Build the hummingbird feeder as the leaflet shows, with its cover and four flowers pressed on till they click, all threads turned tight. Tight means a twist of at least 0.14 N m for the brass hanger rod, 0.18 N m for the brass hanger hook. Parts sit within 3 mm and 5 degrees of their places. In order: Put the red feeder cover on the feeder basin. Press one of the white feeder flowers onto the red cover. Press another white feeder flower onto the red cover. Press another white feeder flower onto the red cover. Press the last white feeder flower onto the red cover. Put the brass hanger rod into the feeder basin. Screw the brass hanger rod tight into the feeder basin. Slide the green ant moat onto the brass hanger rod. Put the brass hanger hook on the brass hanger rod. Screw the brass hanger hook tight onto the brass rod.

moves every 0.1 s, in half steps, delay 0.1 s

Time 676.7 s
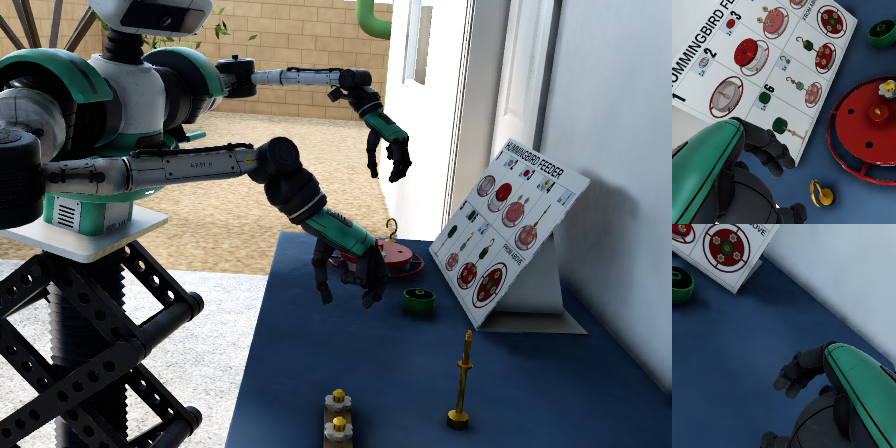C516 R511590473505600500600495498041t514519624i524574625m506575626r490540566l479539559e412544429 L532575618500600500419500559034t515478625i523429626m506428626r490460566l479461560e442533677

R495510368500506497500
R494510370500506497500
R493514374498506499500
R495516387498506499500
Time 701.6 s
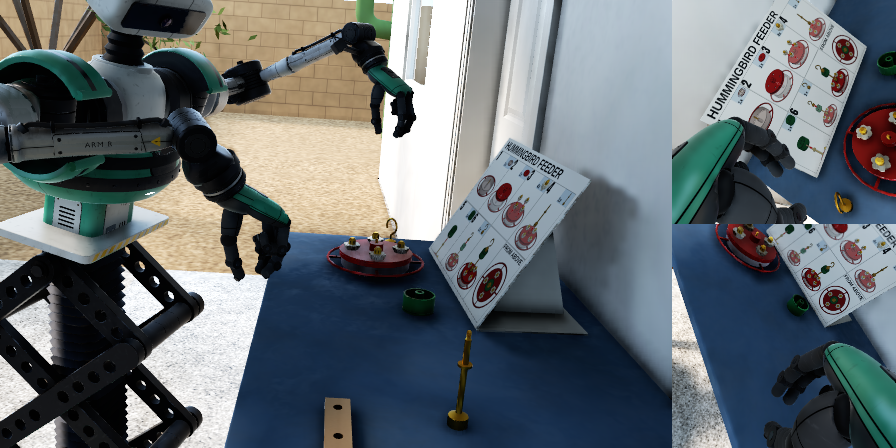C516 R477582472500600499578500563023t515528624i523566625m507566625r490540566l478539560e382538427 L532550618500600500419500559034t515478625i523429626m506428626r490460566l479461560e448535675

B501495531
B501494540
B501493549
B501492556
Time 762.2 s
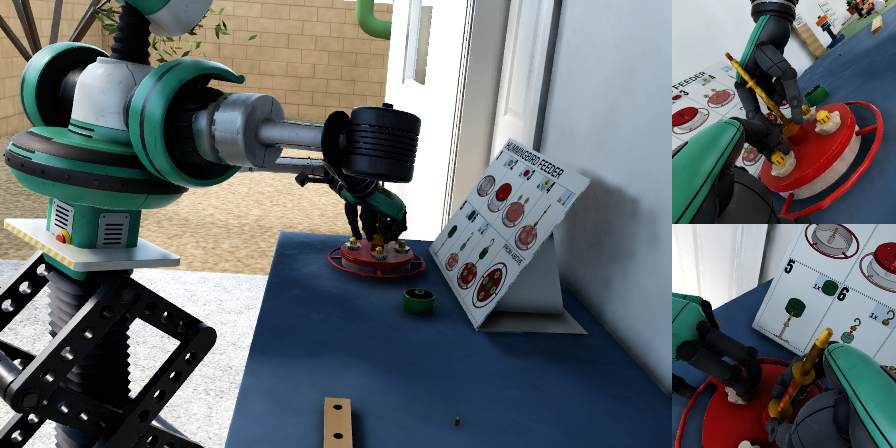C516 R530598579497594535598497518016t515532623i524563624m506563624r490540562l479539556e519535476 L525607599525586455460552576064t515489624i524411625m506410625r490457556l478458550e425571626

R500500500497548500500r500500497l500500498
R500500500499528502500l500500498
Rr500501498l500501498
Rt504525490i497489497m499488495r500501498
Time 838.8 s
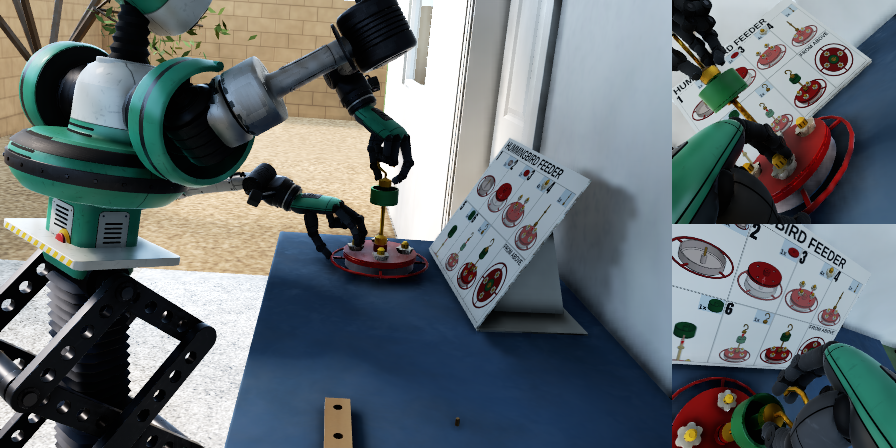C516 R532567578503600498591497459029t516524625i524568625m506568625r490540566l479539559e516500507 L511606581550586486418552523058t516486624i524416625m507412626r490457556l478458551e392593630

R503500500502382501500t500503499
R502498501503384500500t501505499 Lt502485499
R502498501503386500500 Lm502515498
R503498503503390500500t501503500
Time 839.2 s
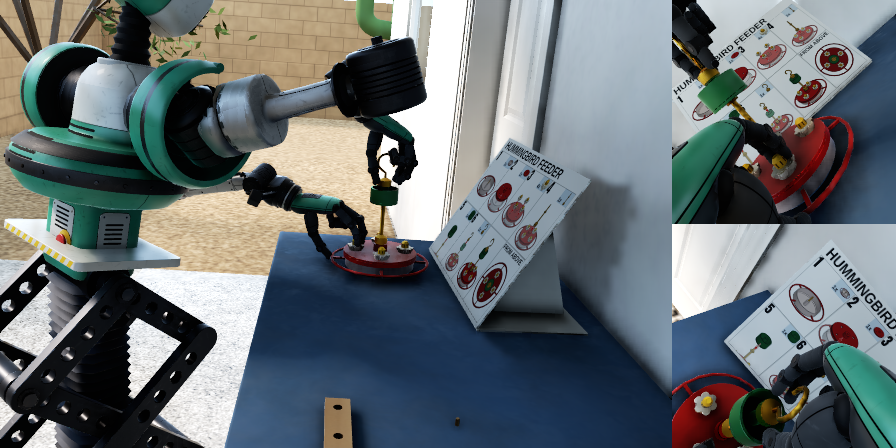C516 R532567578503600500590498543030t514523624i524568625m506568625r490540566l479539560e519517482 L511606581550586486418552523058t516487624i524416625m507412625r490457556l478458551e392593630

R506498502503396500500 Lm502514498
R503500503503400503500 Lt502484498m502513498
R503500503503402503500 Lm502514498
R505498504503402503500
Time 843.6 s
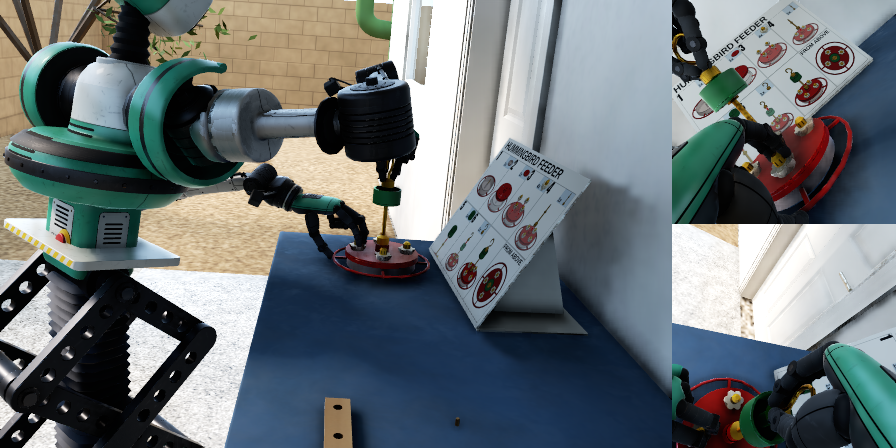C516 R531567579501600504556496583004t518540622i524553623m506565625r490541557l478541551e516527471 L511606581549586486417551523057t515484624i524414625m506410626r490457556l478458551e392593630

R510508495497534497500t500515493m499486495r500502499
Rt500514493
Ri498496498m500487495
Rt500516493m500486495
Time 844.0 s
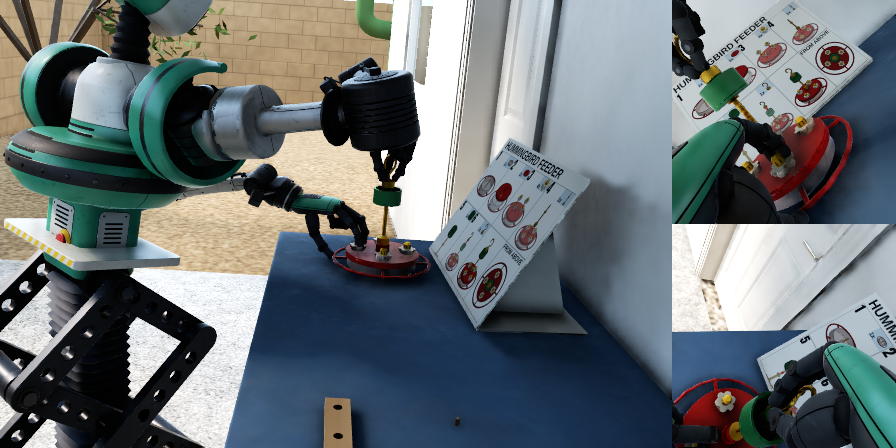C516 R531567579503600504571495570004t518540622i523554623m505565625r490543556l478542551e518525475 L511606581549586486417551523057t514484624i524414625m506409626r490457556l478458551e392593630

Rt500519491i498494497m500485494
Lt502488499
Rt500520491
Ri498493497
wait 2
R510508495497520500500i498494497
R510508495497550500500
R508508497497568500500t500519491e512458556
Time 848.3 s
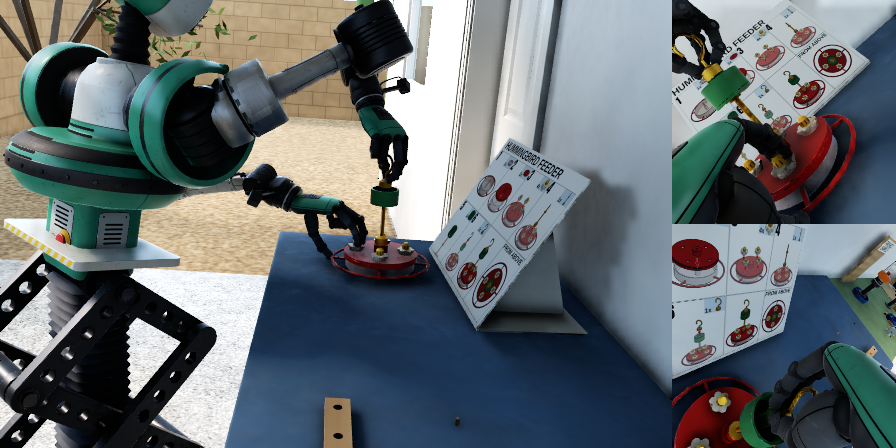C516 R532566578502600498551497414004t516539622i522552622m506564624r490543556l478542551e516503520 L511606580550586486418552524057t515485624i524416625m507411626r490457556l478458551e392593630

R500512497499556502500e492498527
R498512499499552502500e499508523 Li496513499
R498512499499534502500
Lt505485498
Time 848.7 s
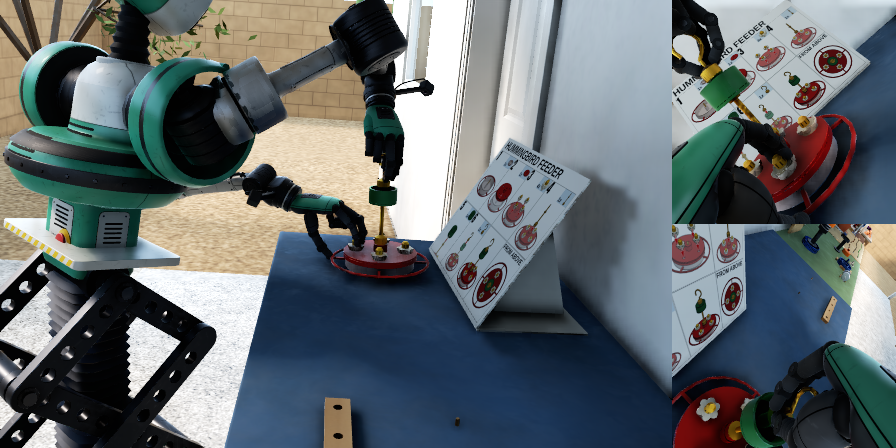C516 R532566578501600497513497401004t513539622i522550622m506564624r490543556l478542551e514502526 L511606580550585486418552524056t515486625i524417625m507412625r490457556l478458551e392593630

Lt506485498
hold
hold
R502500501500500500500 Lt505485498
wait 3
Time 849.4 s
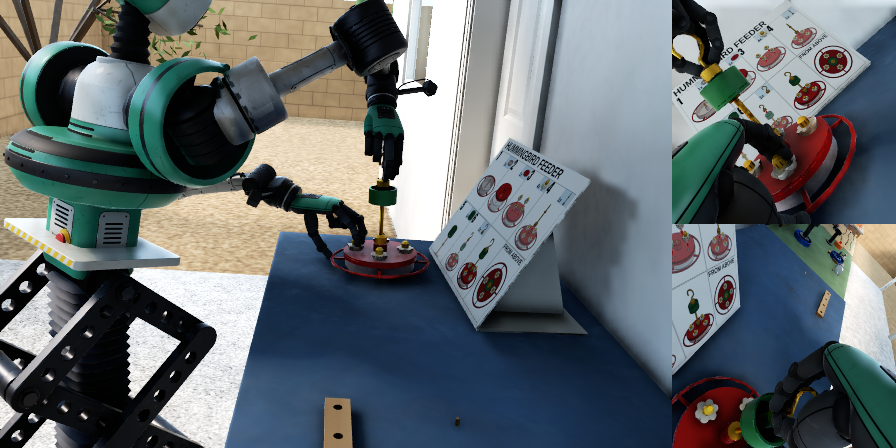C516 R532566578501600497508497400003t512539622i522550621m506563624r490543556l478542551e514502526 L511606580550585486418552524056t516486624i524417625m507412625r490457556l478458551e392593630

hold
R502500501
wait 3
R500502500t505519492i500501500m499487495
R498508499t504508497i501507503m500494498r500498502l501499502
R498512499t503494501i502516504m500502500r500498506l500499503
R500514500t502486502i502519504m500506501l500499505
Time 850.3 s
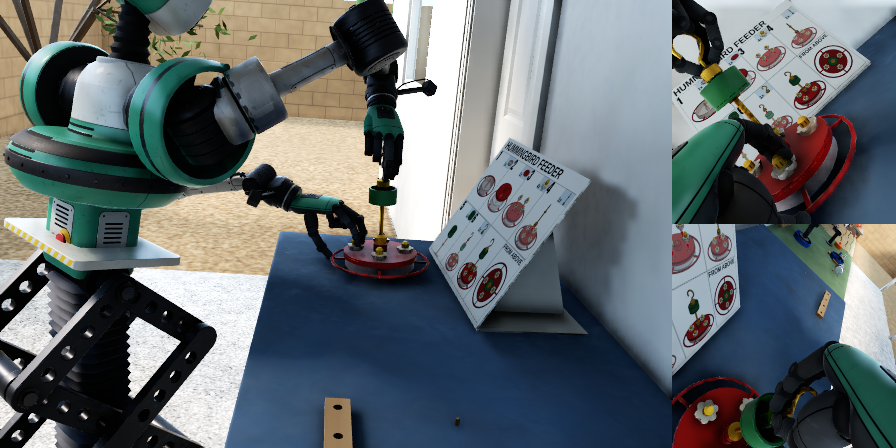C516 R532566578501600497508497400003t513538622i522550621m506563624r490542556l478542551e514502526 L511606580550585486418552524056t516486624i524417625m507412625r490457556l478458551e392592630

Rt502484502i502521504m500507501r500499504l500499504
Rt501486502i502518504r500500502 Lt503485498m502514498
Rt500491501i500504501r500500502l500500502
Rt500499500i500499500m500499500r500500502l500500502 Lt500485498
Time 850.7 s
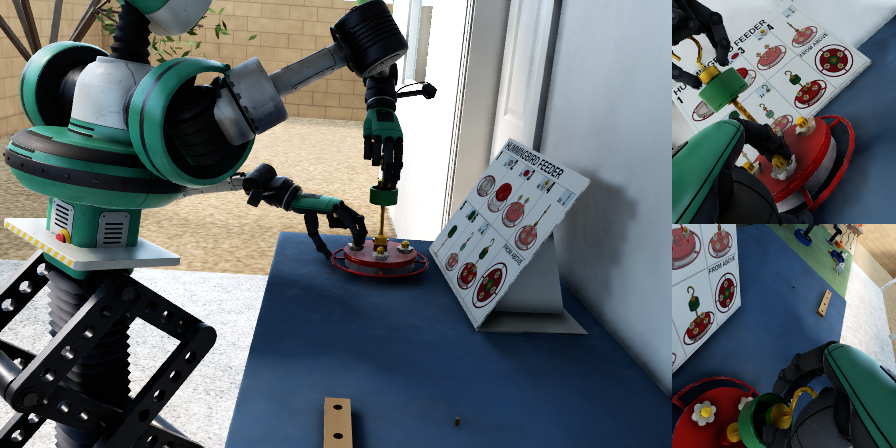C516 R532568578501600497508497400032t515524624i524571625m506570625r490541562l478540556e515503526 L511606581550585486418552523057t518486624i524416625m507412625r490457556l478458551e392593630

Rt499503500i500497499m500499500r500500502
Ri500498500r500500502
Ri500499500
Rt500501500l501499501 Lt500486498
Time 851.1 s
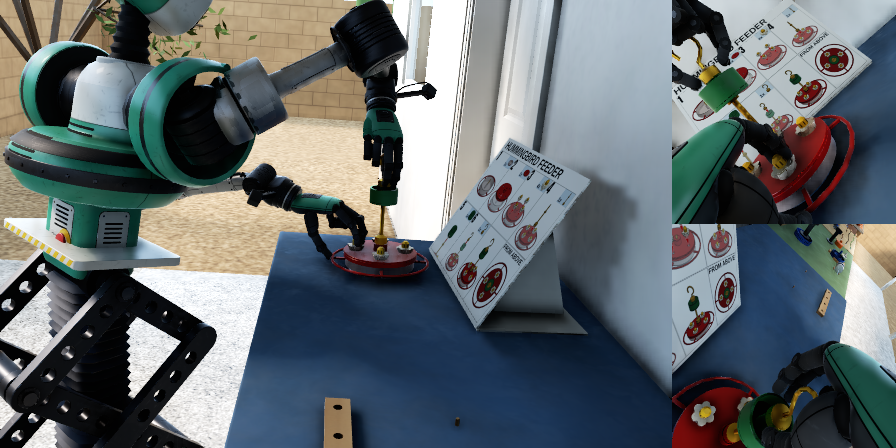C516 R532568578501600497508497400031t515523624i524570625m506569625r490541565l478540558e515503526 L511606581550586486418552523057t518486624i524416625m507412625r490457556l478458551e392593630

hold
hold
Lt499486499
R500500500
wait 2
R502500501 Lt499485498i497512499
hold
R503500503499500502500
R502496507499496502500
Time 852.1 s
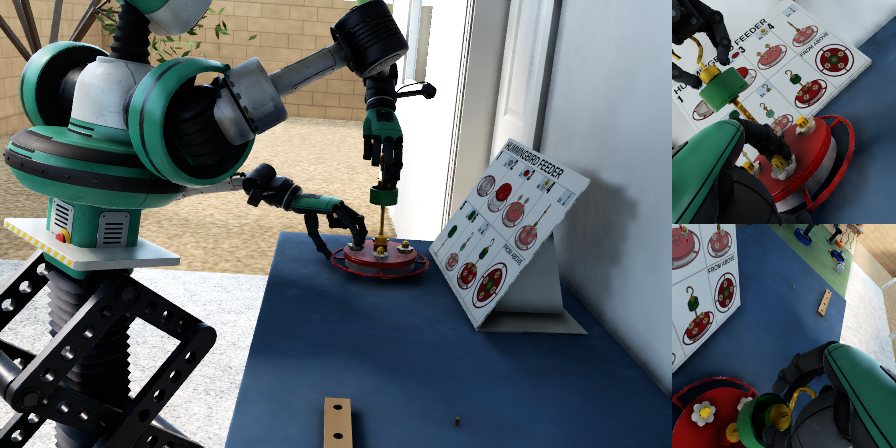C516 R532567578501600497508497400030t515524624i524569625m506569625r490541566l479539559e515503526 L511606581550586486418552523057t517486624i524416625m507412625r490457556l478458551e392593630

R499494510499486502500
R499492507500462500500
R497492503500438500500
R497494497500430500500e499482465 Lt499486498m502513498
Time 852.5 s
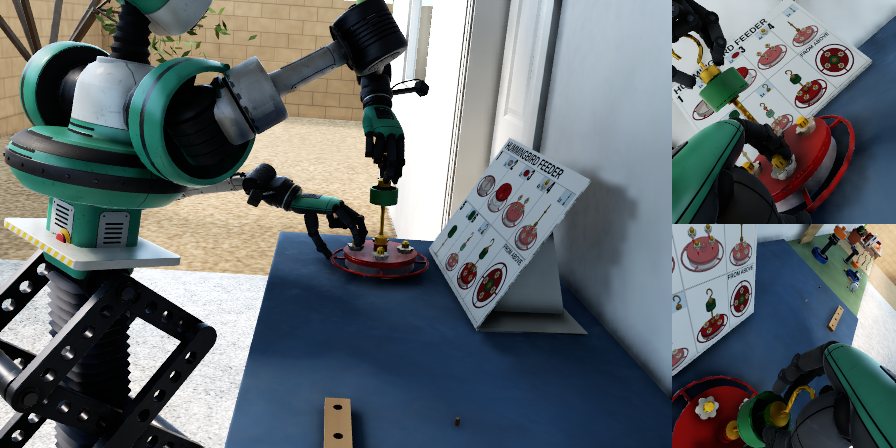C516 R532566579501600496527496404030t515524624i524569625m506569625r490541566l479539559e514502526 L511606581550586486418552523057t517486624i524416625m507412625r490457556l478458551e392593630

R500498497502432501500
R501500498502432501500 Lt498486498m502514498
R503502500500432500500e503492454
R503504503500436500500
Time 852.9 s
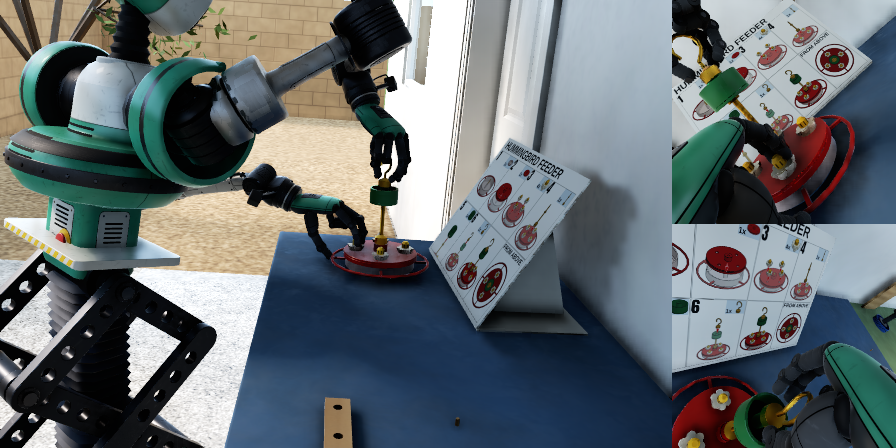C516 R531566579502600497572497430030t515524624i524569625m506569625r490541566l479539559e515499518 L511606581550586486418552523057t516486624i524416625m507412625r490457556l478458551e392593630

R503508505500444500500
R502506504500468500500
R502502501500490500500
hold
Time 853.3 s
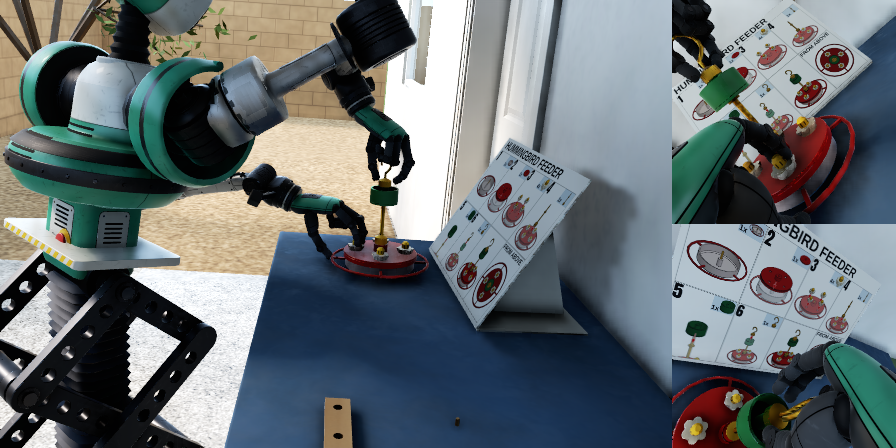C516 R532567579503600498590496457030t515524624i524569625m506569625r490541566l479539559e516499510 L511606580550586486418552523057t516486624i524416625m507412625r490457556l478458551e392593630

hold
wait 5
R503502503t500502500i500498500m500498500
R503502503502500501500t500508500i500492500m500493500
Rt500507500i500493500m500494500
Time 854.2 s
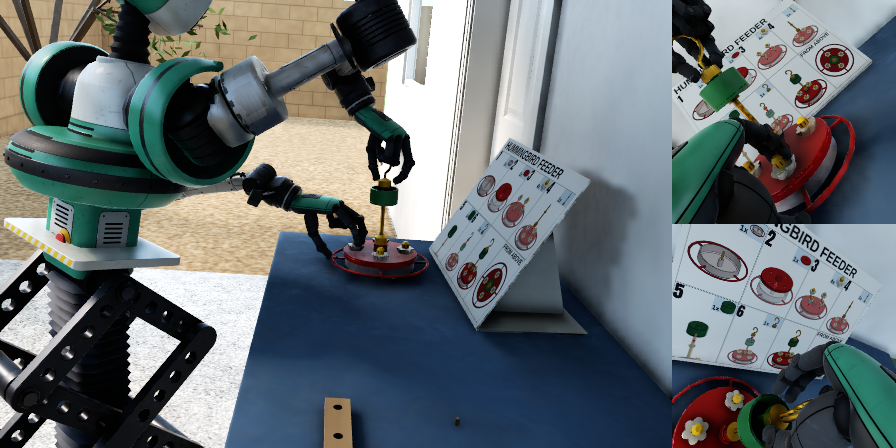C516 R532567579503600498590496457028t515525624i524568625m506568625r490541566l479539559e516500510 L511606580550586486418552523057t516486624i524416625m507412626r490457556l478458551e392593630

R502500501500502500500t501510498i499496499m500496499r500500499l500500499
R502500501500508500500t502521493i499493497m499493496r500500497l500500498
R502502501500516500500t501515495i499496498m499494497l501500497
R502502501500538500500t500507498m500495499r500500497e494496534
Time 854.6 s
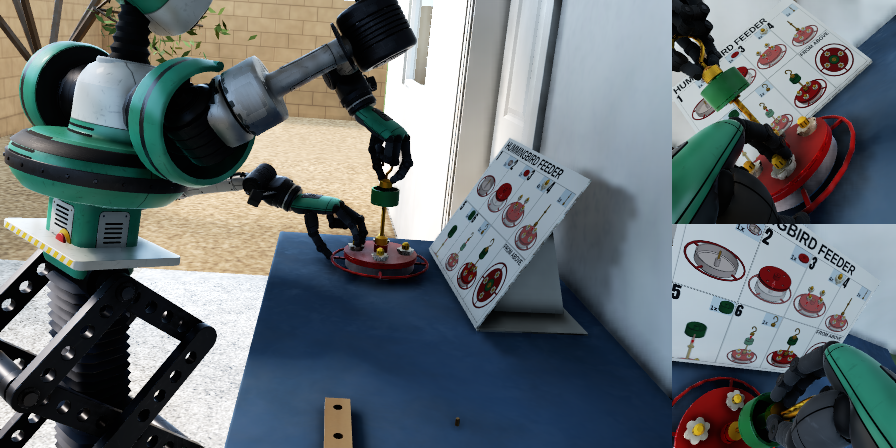C516 R532567580503600499589497455013t516534623i523561624m506563624r490541565l479539558e516500510 L511606580550586486417552523057t515486624i524416625m507411626r490457556l478458551e392593630

R502502501500560500500t501505498r500500497l501501498
R502504501498564499500t501506498i500499500l500500498
R502504501499558502500t502508497i500498500m499493498r500501497l500500498 Lt501486499
R500506500500550503500t502509497l500501498 Lm501516497
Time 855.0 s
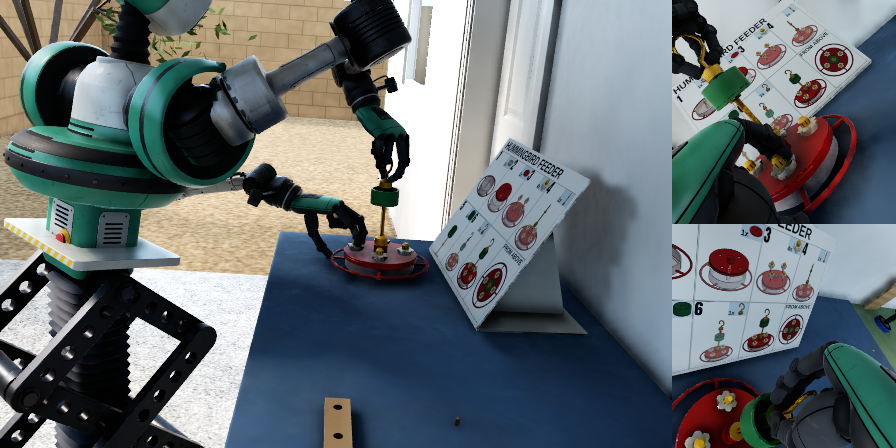C516 R532566579503600497563496423008t515538622i523558623m507564625r490540561l479539555e515500518 L511606580550586486417552523057t514486624i524416625m507411626r490457556l478458551e392593630

R500506500500542503500t503510497i500498500m499492498e497504521
R499508502499526502500t502509497m499491497 Lt502485499m501516497
R499508502t502509496i500498499
Rt502509497m499490496 Lt502485498
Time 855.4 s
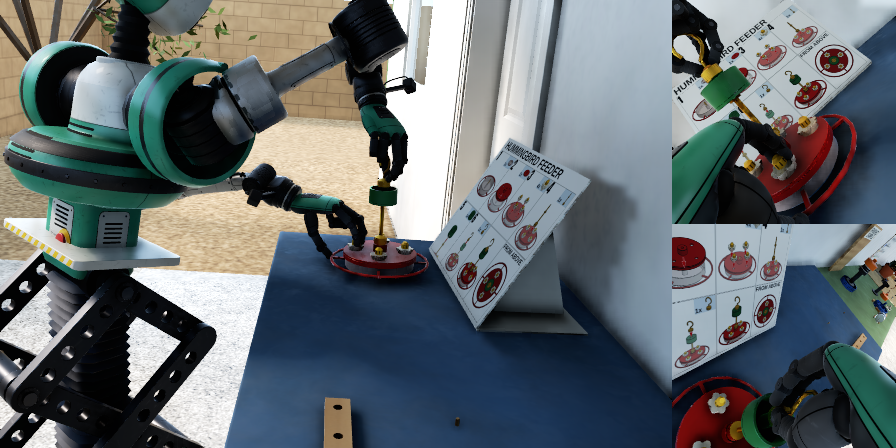C516 R532566579502600497542496409003t515542621i523556623m507564625r490541559l479541553e514500523 L511606580550585486418552523057t514486624i524417625m507412626r490457556l478458551e392593630

Rt502509497i500498499m499489496 Lm501515497
Rt502509497m499489496 Lt502485498
R502502501500500500500t502509496i499497499
Rt502510495m499488495
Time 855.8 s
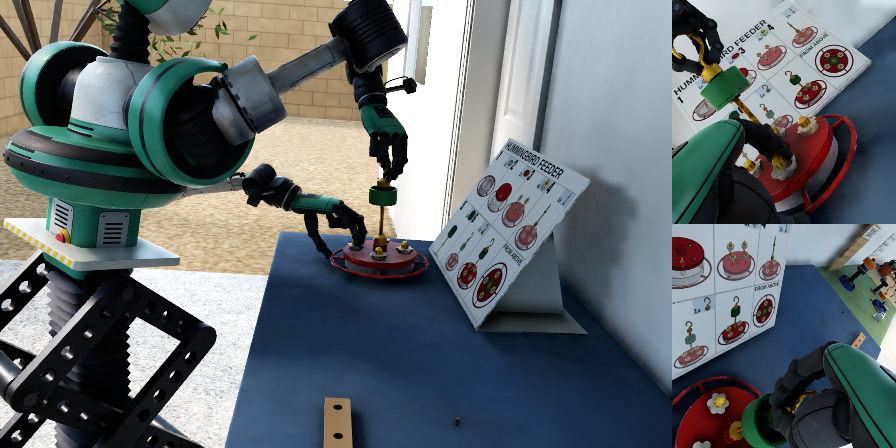C516 R532566579502600497542496409000t516545620i523555623m506563625r490541559l479541553e514500524 L511606580550585486418552523056t515486624i524417625m507412625r490457556l478458551e392593630

R502502501t501509496i499496499
Rt502508496i499495498m500494497r500501499 Lm501513498
Rt502509496i499494498m500494497l500500499
R502500501500500500500t502510495i499493497m500493497 Lt500485498
Lt499485498m502513498
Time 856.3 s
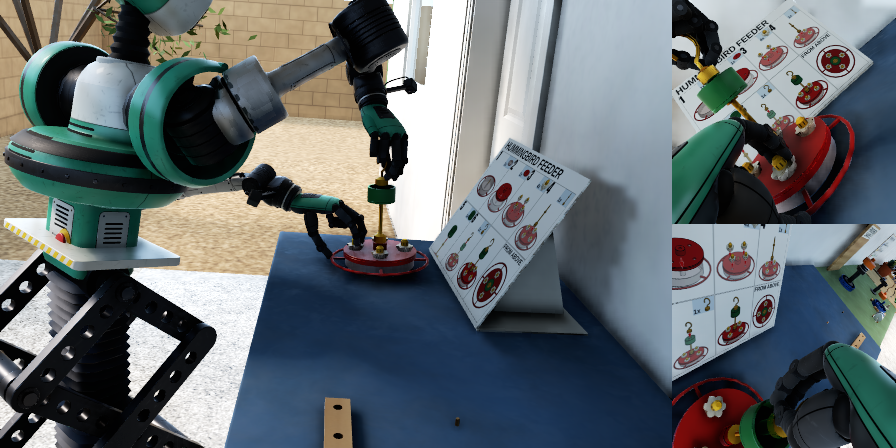C516 R532566579502600497542496409000t516549618i522556623m506556623r490542558l479541553e514501524 L511606581551585486418553523056t516486624i523417625m507413625r490457556l478458551e391593630

Rt502511494i499492497m499493496
Rt502511493m499493496r499500499
R500502503t502509494i499494497m499494496
R499504502t501498500i500501500m500500499r500500502l500500502
R497506503502500501500t499482505i501510502m500509502r500499504l501499505
Rt499474506i501514503m501513503r500498507l500499504 Lt500484497i499510499m499512498
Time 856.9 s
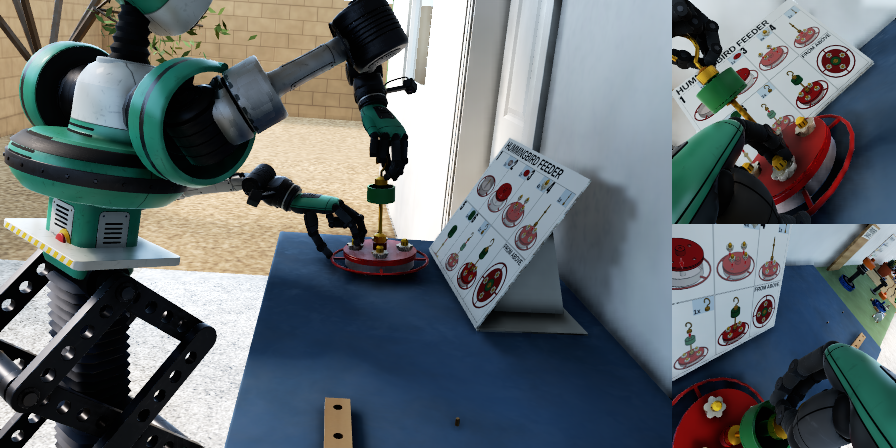C516 R532566579502600497542496409000t516549618i523556623m506556622r490542558l478541553e514501524 L511606581551585486418553523055t516485624i523417625m507413625r490457556l478458551e391593630

Rt499473506m501513503r500498506l500500503 Lt500484498
Rt498472507m500507502r500499503l500500502
Rt497472506i500501500m500502501r500500502 Lt499483497i500513499m501515498
Rt497472506
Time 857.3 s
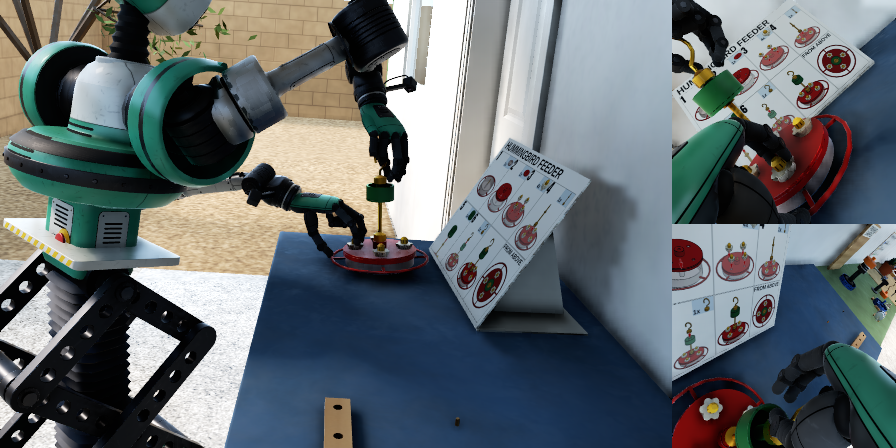C516 R532565579502600497541497409015t517539619i524569626m507569625r490540565l478540557e514500523 L511606581551585486418553522053t517483624i523418625m505414625r490457556l478458551e391593630

Rt497471505l500500501
Rt497471505 Lt498483497
Rt497472504 Li500513499
Rt497472503
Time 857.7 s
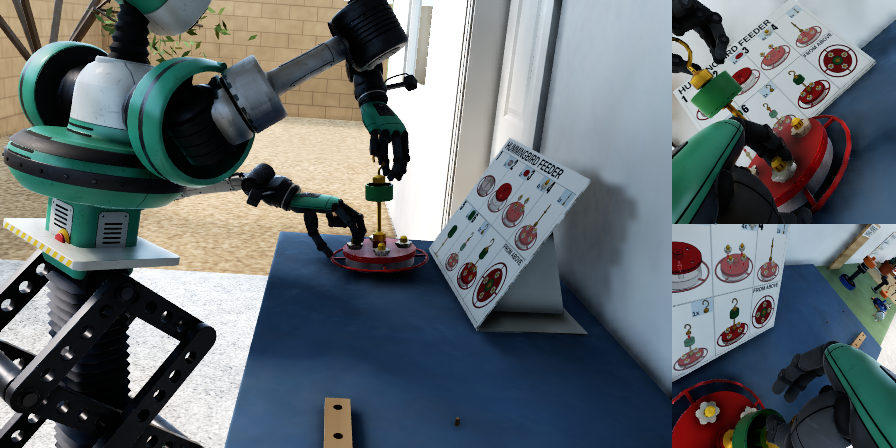C516 R532564579502600498541497409021t517533622i524570626m506570626r490540566l478540559e514500523 L511606581551585486418553522052t519484624i523418625m505415625r490457556l478458551e391593630

Rt496471503l501499501
Rt496470503
Rt496469502
R499520504497498503500t496468502
Rt496467502
Rt496467501
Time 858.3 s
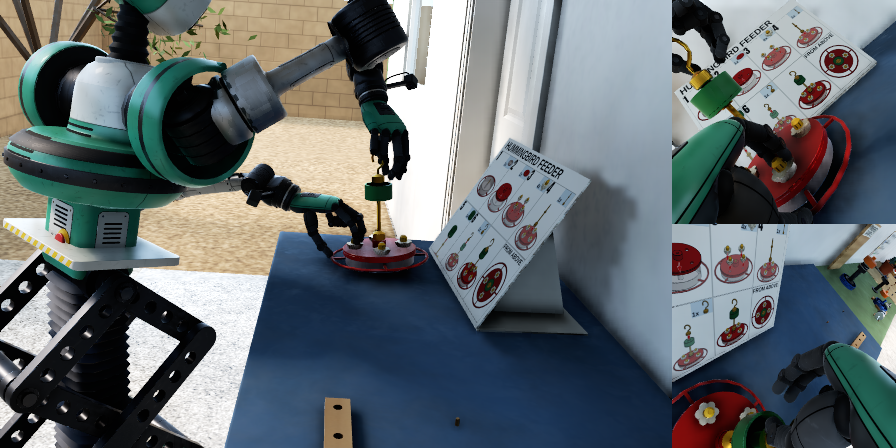C516 R532564579502600498542497409024t516531623i524570626m506570626r490540566l479539560e514500522 L511605581552584486418554522052t519484624i523418625m505415625r490457556l478458551e391593630

R498522506t496466501
Rt496466501
Rt497466501
Rt498466500
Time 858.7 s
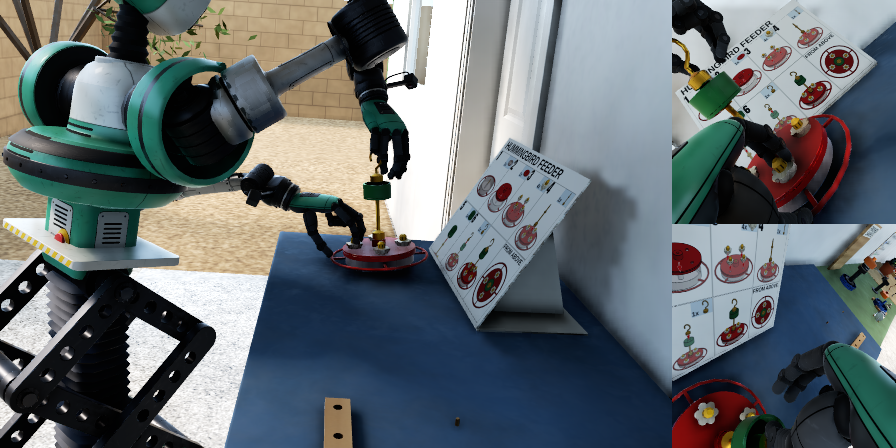C516 R532564579502600498542498409027t514528623i524570626m506570626r490540566l479539560e514500522 L510605581552584486418554521052t519484624i523419625m505415625r490457556l478458551e391593630

Rt500467500 Li500512499m501513498
Lt499503501i500507500m501508499r500500501l500500501
Rt502469499 Lt499511502i500504500m502505500r500501502l501501502
R498528506496498499500t503496500i499495499m500496498r500500499l500500499 Lr500502503l501501503
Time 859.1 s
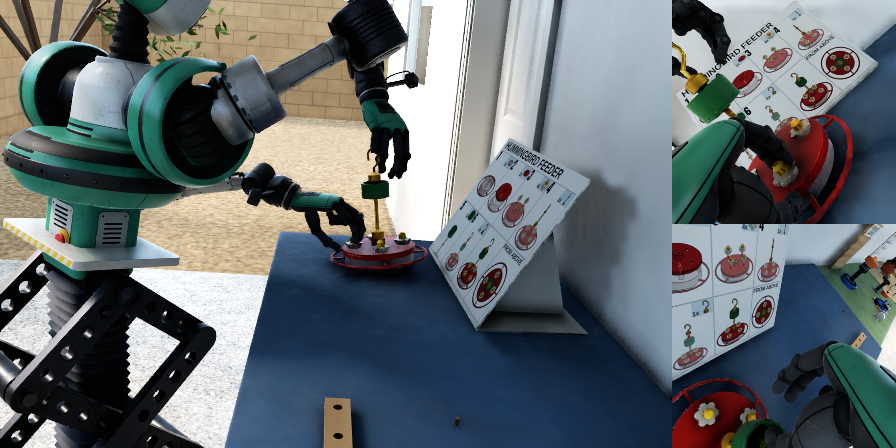C516 R532563579501600499542498409031t512524624i524570626m506570626r490540566l479539560e514500522 L511605581553584486419554522032t516468622i523422625m505419625r490457556l478458551e391593630

R498528506496494499500t503512497i499490497m500491496r500500497l500500497 Lr500502503l501501503
R497524503497472500500t503524493i498485495m499486494l501500497 Lt500501501i500506500r500501503
R497510500498444499500t502520493i499487495m499487495r500500497l501501497 Lt500497500i500508500m501509499r500500501
R495500496498432499500t496481506i501510503m500509504r500500502l500500502 Lt500497499i499509499m500510499
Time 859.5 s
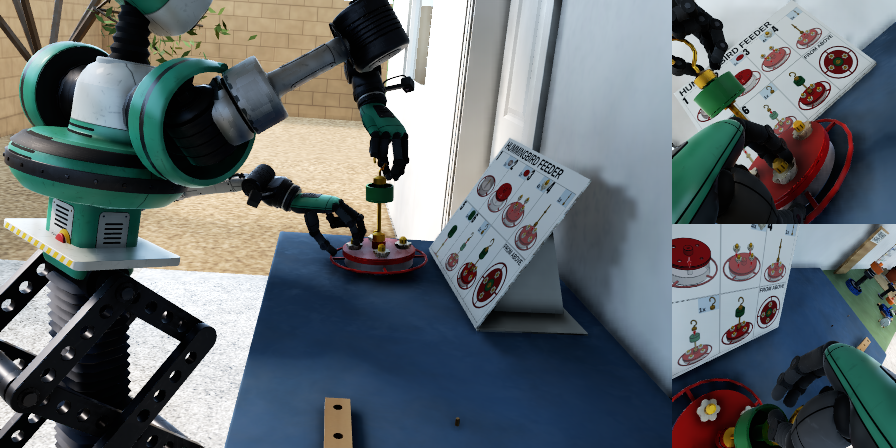C516 R532566579501600498550498413004t518541619i523560623m506561622r490540564l479539557e514500521 L511606581552584486419554522043t515476623i524420625m506417625r490459560l479460554e391593630

R495498496498430499500t495472508r500500502l500500502e502490449 Lt500501500i499507500m500508500
R498500496500430500500t495469507 Lm500508500r500500501
R500508497500430500500t495471505r500500501l500500501 Lt500500501i499507500m501508500
R502516501500432500500t496473503m500501500 Lt500498500i499507499r499500500
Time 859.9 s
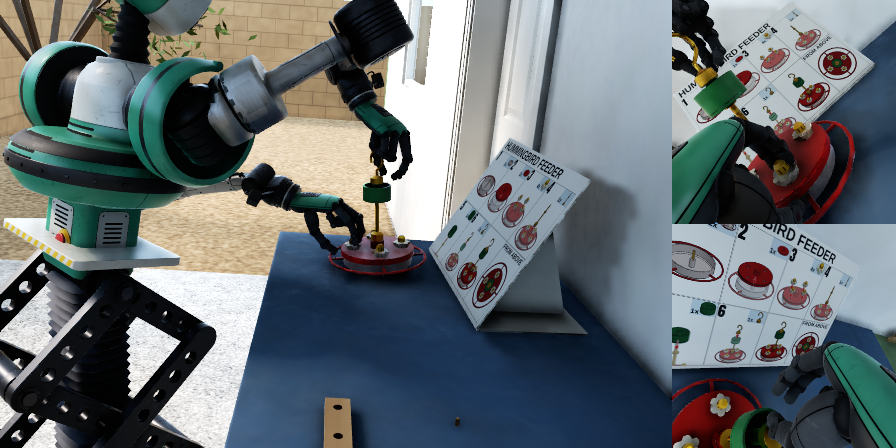C516 R532564579503600498582496443017t517536622i523568625m506568625r490540565l479539559e515499511 L511605581552584486419554523039t515475623i524423625m506419625r490459560l479460555e391593630

R502524504499436502500t497474502e517536444 Lt500495500i499508499m500509500r500500499
R499526502499454502500t498476502 Lt500494499i498509499m500510500l500500499
R498528499t499477501 Lt501494499i498509499m500510500r500500499
Lt501494498i498510498m500511499r500499498
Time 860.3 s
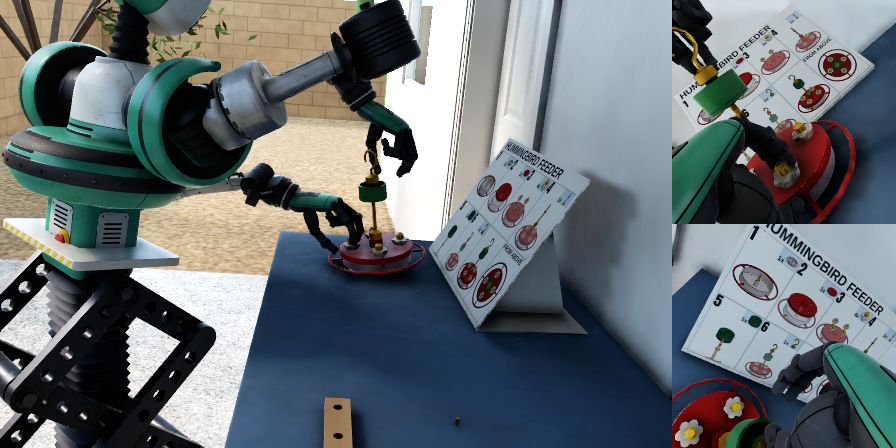C516 R532563580503600500599497485029t514526624i524569626m506570625r490540566l478539559e517503500 L510605580553584486419554523035t515472623i525424626m506421624r490459560l479460555e391593630

Lt501494498i499511498m500512499l500499499
Lt500494498l500499499
Rt499479501 Li498511498m500513499r500500499l500499499
Lt500494498i498512498m500513498r500500498l500500499
Lt500493498i498512498m500514498r500499498l500500499
Lt501493498i498513498l500500499
Lt500493498
